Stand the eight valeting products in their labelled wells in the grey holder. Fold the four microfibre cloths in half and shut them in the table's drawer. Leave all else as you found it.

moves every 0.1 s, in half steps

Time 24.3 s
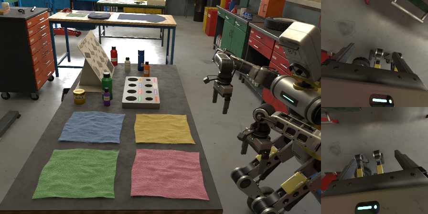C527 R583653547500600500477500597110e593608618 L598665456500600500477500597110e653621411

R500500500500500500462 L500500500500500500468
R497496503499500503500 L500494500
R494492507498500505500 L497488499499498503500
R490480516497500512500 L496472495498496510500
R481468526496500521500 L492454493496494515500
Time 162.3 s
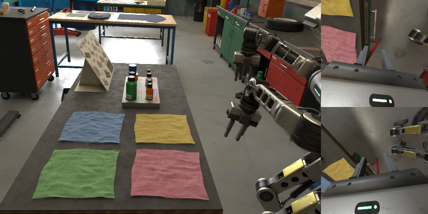C527 R603615544500600500597500475048e647580598 L576645465472596500596527490037e601590394

L502576530503488521500
L502574530503490521500
L505574531503490521500
L504574529503490521500
L497568523501490517500
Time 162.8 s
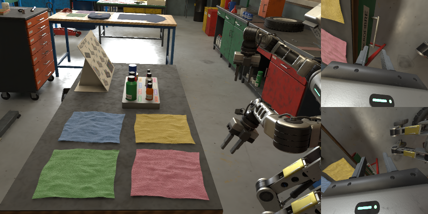C527 R603615545500600500597500475048e647580598 L577665474454589499589546500037e595600404

L490562518501492513500e486534537
L483556510501496508500e493530523
L477552502e498524510
L473548499
L471546500
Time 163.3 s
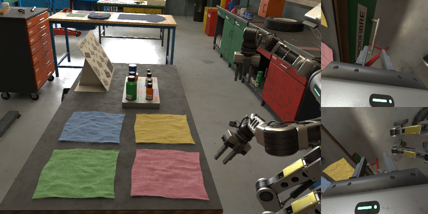C527 R603615545500600500597500475048e647580598 L572681476449586498586551504037e593608410

L471548500
L471546498
L472544497
L478540499
L485528500
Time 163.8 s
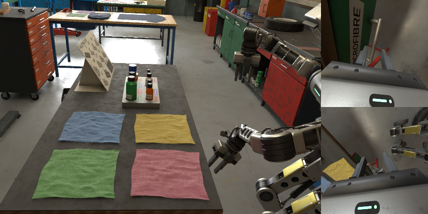C527 R603615545500600500597500475048e647580598 L565692476449586498586551504037e593614412

L491516500
L493506499
L497502499
hold
hold
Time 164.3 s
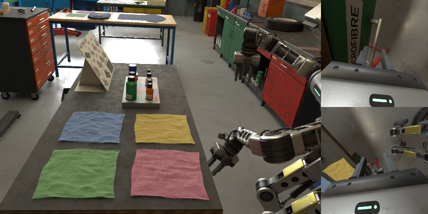C527 R603615545500600500597500475048e647580598 L563695476449586498586551504037e593615413

L497504499500500500496
L494510501
L489518500
L485522500
L482524499
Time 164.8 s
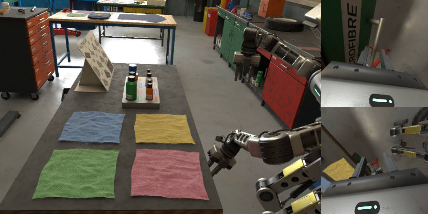C527 R603615545500600500597500475048e647580598 L561699476449586498586551504033e593617413

L484524498501500502500
L488520499501500502497e500508509
L491514500e498500510
Le498498505
hold
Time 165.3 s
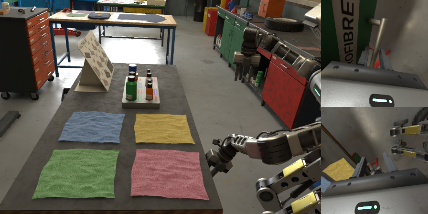C527 R603615545500600500597500475048e647580598 L558703476448586498585552504030e593618415

hold
hold
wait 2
L500500500500500500471
hold
hold
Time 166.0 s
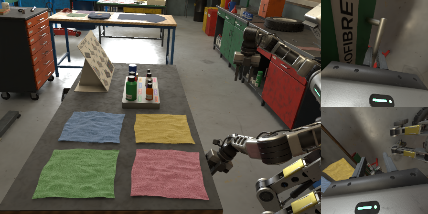C527 R603615545500600500597500475048e647580598 L558703476448586498586552504013e593619415

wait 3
L503498501
L509498500
L522498501
L537498503
L554500504
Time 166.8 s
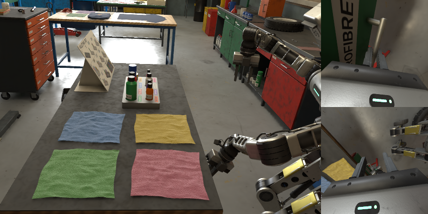C527 R603615545500600500597499475048e647580598 L559703476448585498585553504013e593619415

L565500504499500498500
L565500504
L565500504
L565500504
L567500503
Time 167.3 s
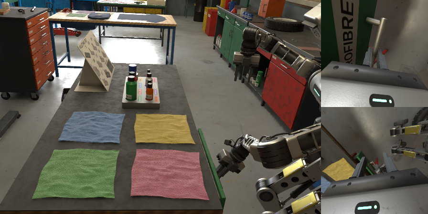C527 R603615545500600500597500475048e647580598 L572703476447585498584553505013e594621414

L565500504
L567500503e499506512
L567500503
L567500503
L567500503
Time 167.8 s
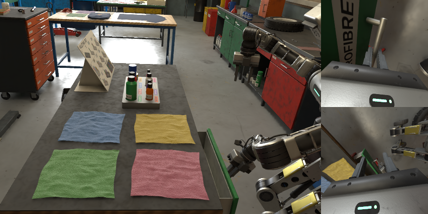C527 R603615545500600500597500475048e647581598 L584703477446584498584554505013e594624416

L567500503
L567500503
L567500503
L564500502
L560500502
